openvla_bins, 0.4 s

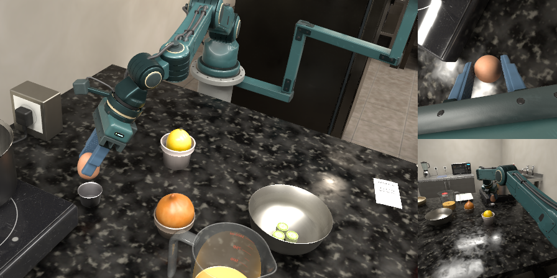R -238 45 923, -56 77 30, -30 -53 79, 42. Camera 672, 12 -82 -56

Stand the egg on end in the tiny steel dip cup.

130 138 124 132 119 129 84
